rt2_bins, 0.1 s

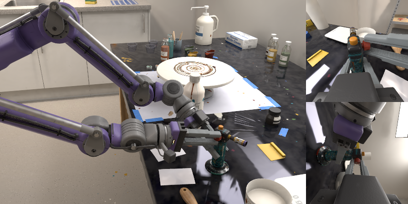R 679 462 128, 73 67 -15, 21 -2 98, 18. L 689 494 63, 83 -18 -53, -21 -98 0, 36. Camera 894 -204 607, -47 74 -47, 84 54 1

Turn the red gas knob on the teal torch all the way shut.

0 128 128 129 130 151 127 208 128 128 128 128 128 128 172
